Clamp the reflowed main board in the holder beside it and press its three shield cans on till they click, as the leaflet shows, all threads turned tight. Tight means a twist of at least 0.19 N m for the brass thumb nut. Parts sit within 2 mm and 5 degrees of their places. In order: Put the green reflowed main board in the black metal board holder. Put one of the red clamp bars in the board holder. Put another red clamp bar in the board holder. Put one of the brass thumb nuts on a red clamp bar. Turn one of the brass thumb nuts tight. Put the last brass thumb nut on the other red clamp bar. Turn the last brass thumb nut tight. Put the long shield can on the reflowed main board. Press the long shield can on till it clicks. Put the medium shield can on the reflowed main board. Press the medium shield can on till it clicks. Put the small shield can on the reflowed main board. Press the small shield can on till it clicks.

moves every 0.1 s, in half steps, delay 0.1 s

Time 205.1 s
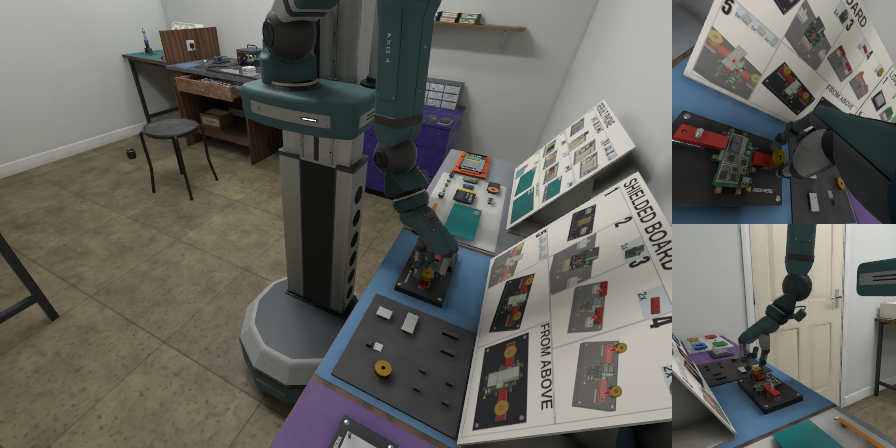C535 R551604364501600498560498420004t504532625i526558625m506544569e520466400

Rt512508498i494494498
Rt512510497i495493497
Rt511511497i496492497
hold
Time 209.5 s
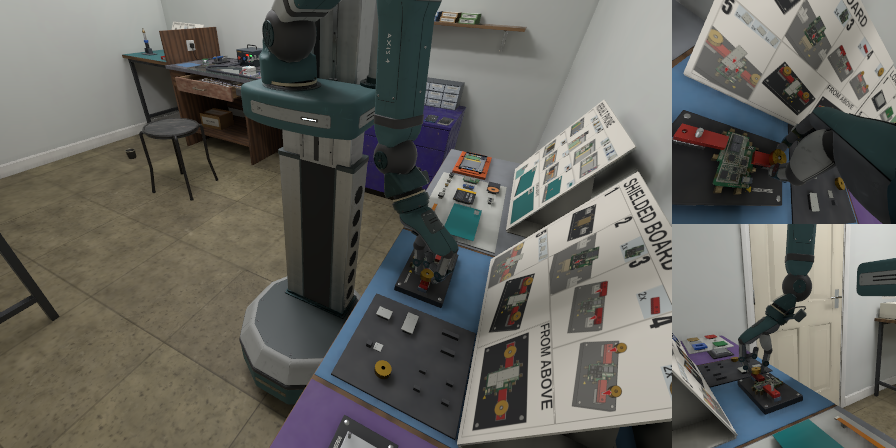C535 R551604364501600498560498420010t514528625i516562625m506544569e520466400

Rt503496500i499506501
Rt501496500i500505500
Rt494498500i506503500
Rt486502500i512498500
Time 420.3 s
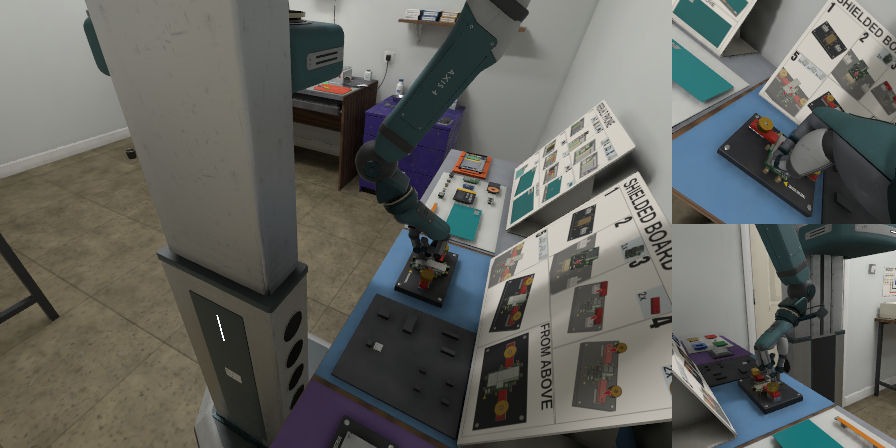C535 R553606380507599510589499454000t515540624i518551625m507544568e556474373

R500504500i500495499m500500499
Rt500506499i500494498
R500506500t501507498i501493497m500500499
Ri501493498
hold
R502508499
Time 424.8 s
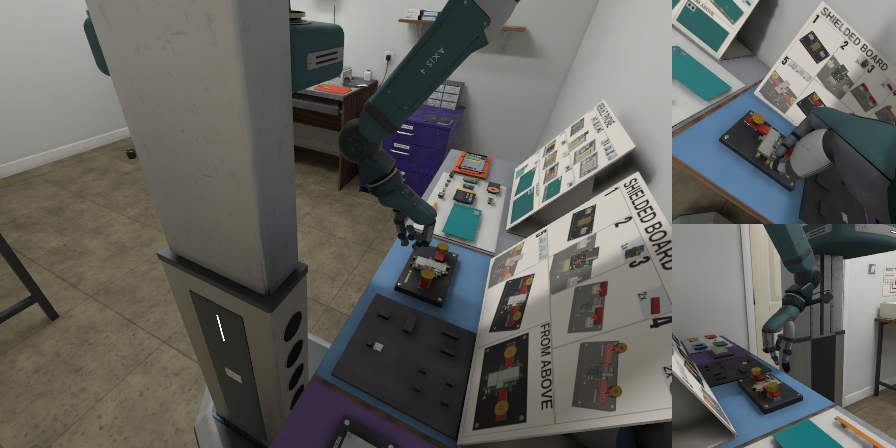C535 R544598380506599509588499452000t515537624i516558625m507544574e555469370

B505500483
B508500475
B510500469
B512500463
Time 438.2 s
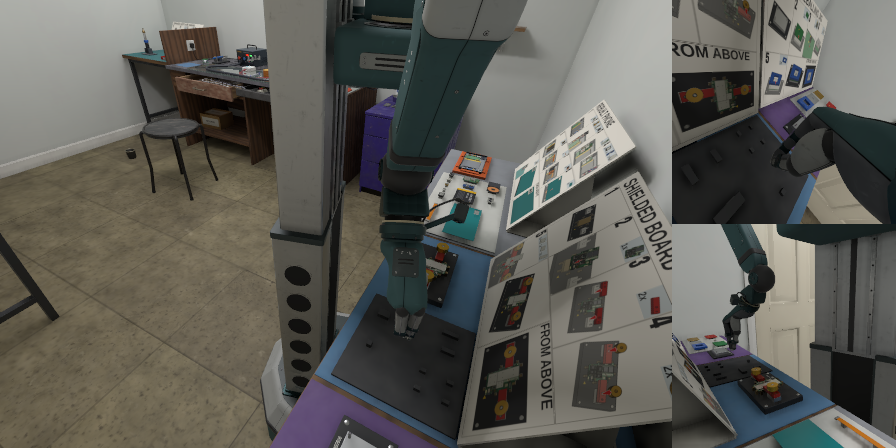C535 R533597327511599497482499402000t515541624i517552626m507544565e527464324

B473498576
B472498578
B472498580
B471498583
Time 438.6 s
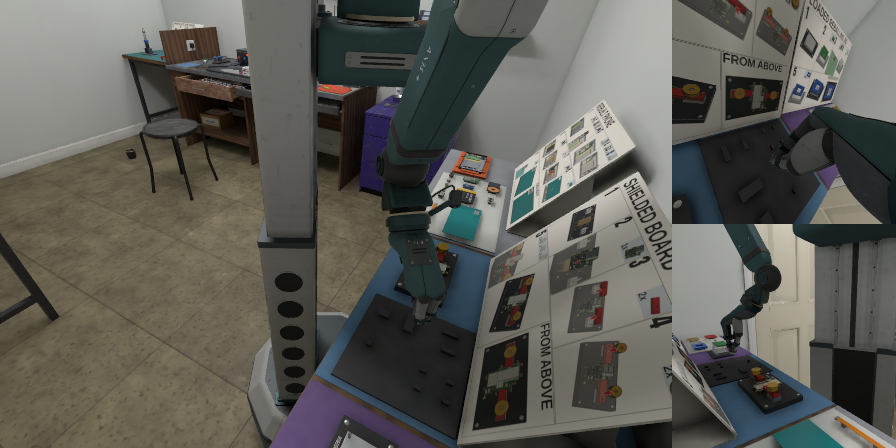C535 R540597336512599500508499400000t515541624i517552626m507544565e536464331

B470497585
B469497586
B469497586
B470497584
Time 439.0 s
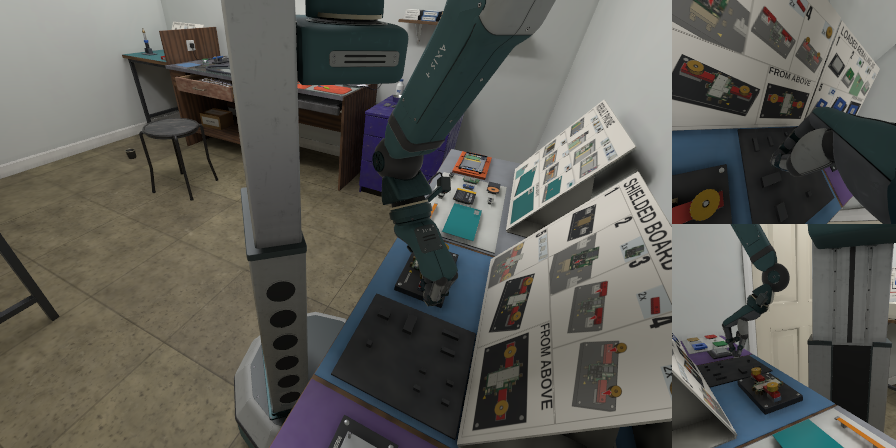C535 R546597345512599503533499406000t515541624i517552626m507544565e543464340

R502502500 B470497584
B470497584
R500500500 B471497581
B472497579
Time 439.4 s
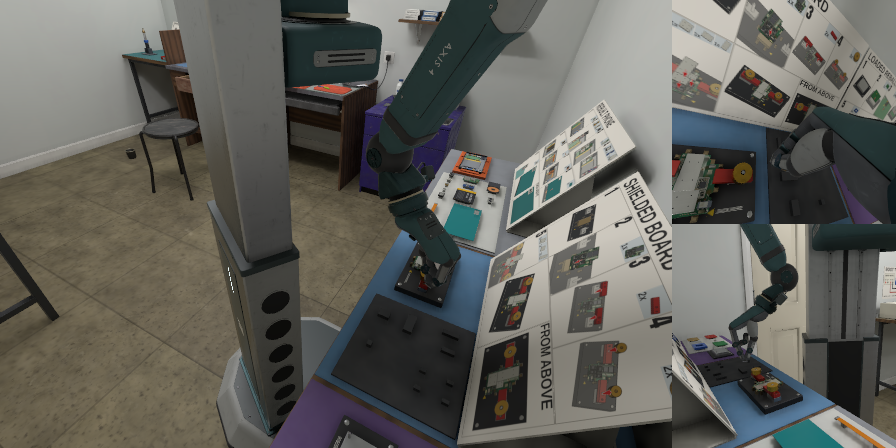C535 R548597356511599506555499417000t515541624i517552626m507544565e547464350

B473498575
B474498572
B476498569
B477498566
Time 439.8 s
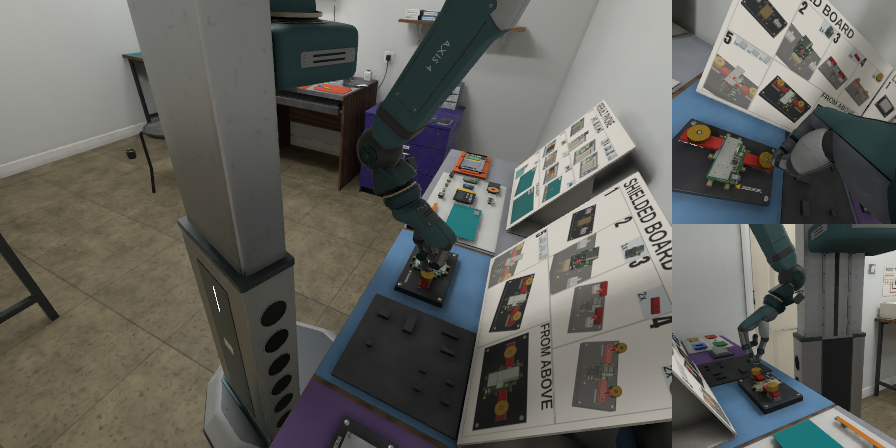C535 R548597365509599508572499431000t515541624i517552626m507544565e549464359

B479498560
B481498555
B483498550
R500500500 B484498544
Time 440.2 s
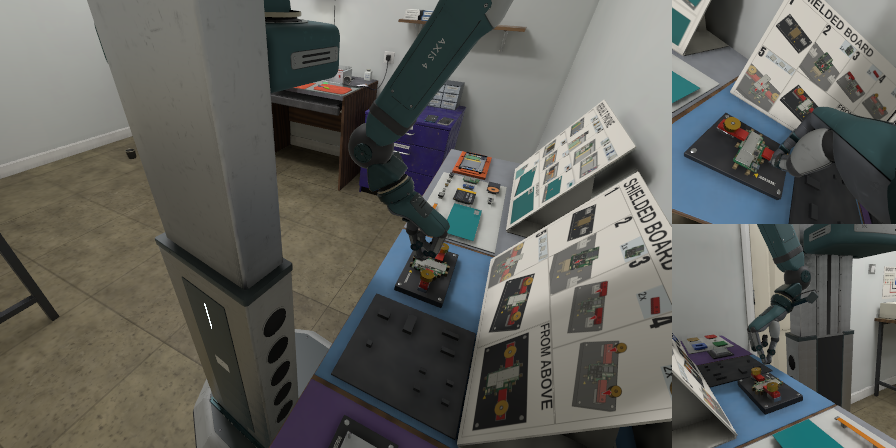C535 R547597372508599509582499442000t515541624i517552626m507544565e548464365

B487499538
B489499532
B492499526
B494499519
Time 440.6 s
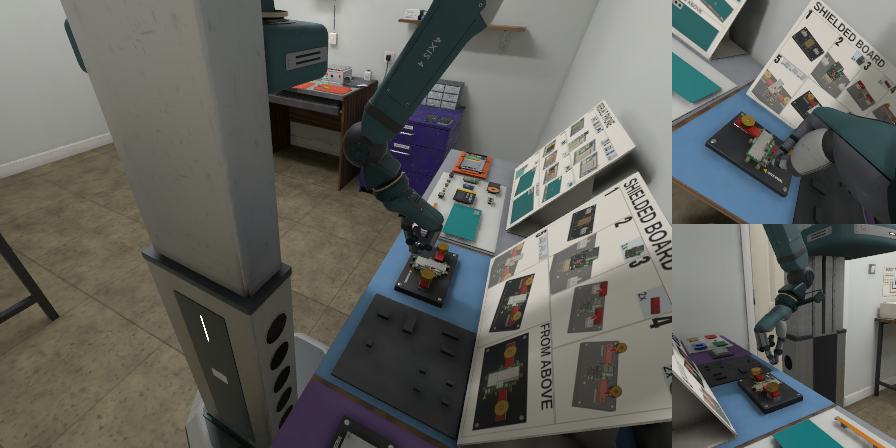C535 R546597376507599510588499452000t515541624i517552626m507544565e547464370

B496499512
R502500499500502500500
hold
R500500500
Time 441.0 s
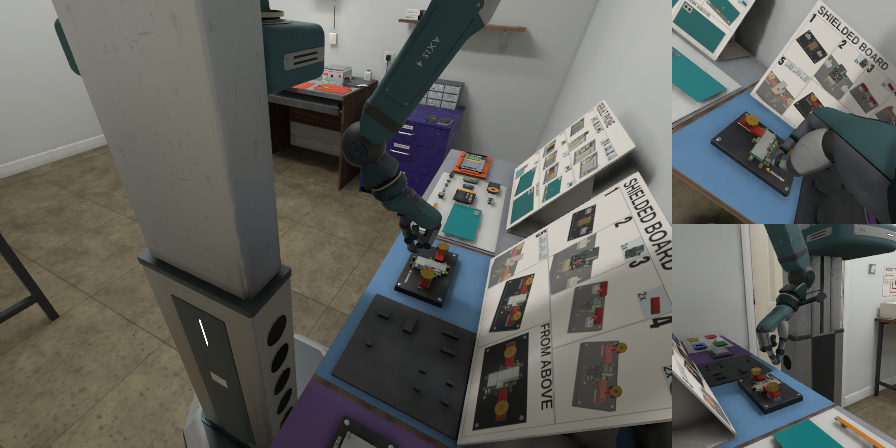C535 R546597376507599510588499453000t515541624i517552626m507544565e547464370

R498500501500500500500
hold
hold
B500500500
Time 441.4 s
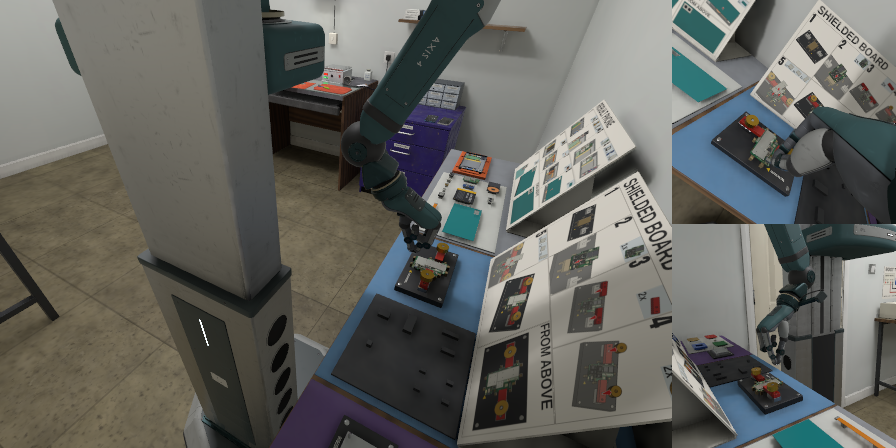C535 R545597377507599510588499453000t515541624i517552626m507544565e547465371

R504502499
R512502499
R518504497
R522504496502500499500
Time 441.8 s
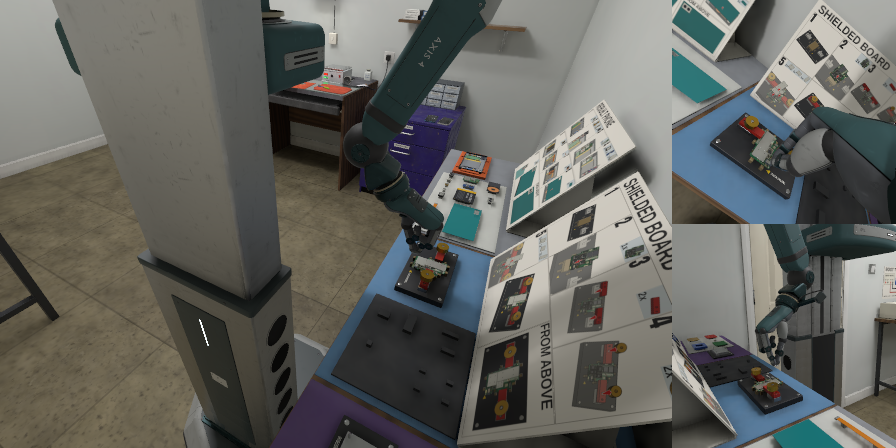C535 R548598376507599510588499453000t515541624i517552626m507544565e547464371

R524506495
R524506495
R519510495502502499500
R515516496
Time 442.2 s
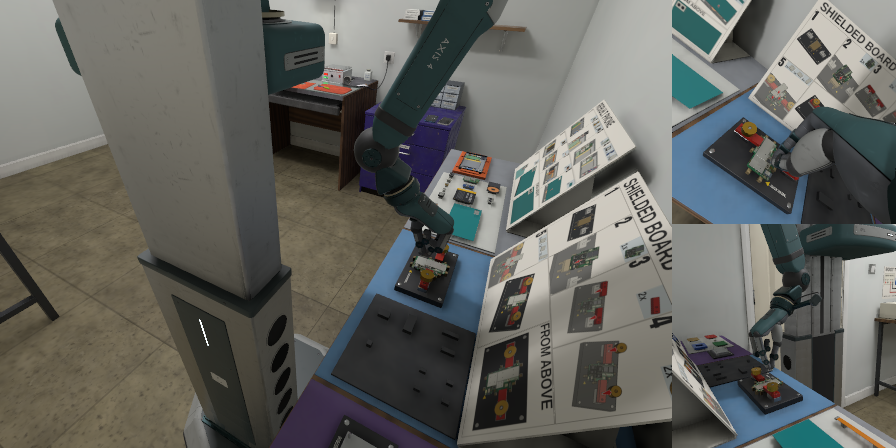C535 R552599375507599511588499453000t515541624i517552626m507544565e547464371

R508518497
R505514496
R503510498
R502506499
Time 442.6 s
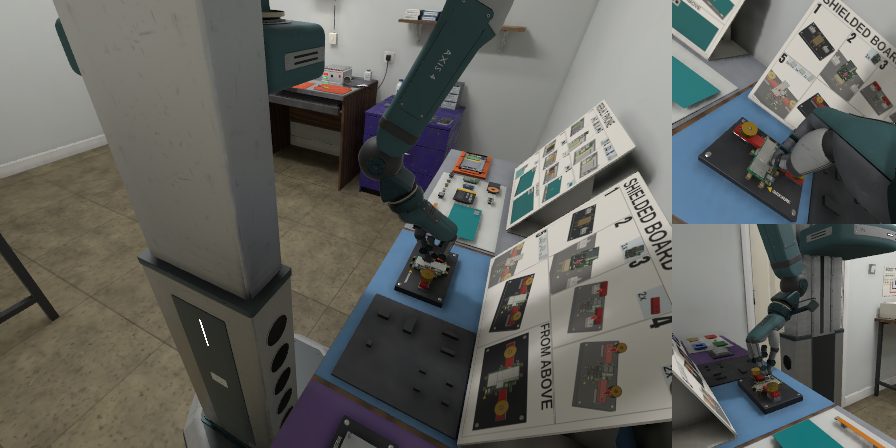C535 R554603375508599511588499452000t515541624i517552626m507544565e548467371

R502504499
hold
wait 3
R500502500
hold
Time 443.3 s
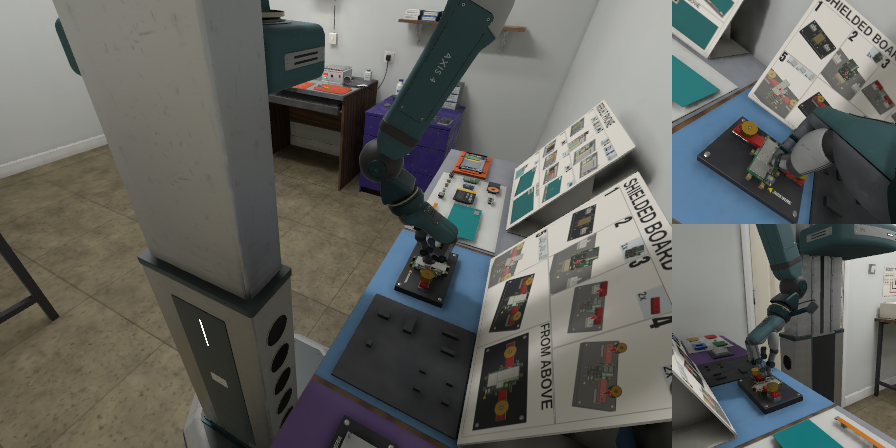C535 R554603375508599511588498452000t515541624i517552626m507544565e548468371

R500504497
R500506497
R500506497
R499506498500500500500
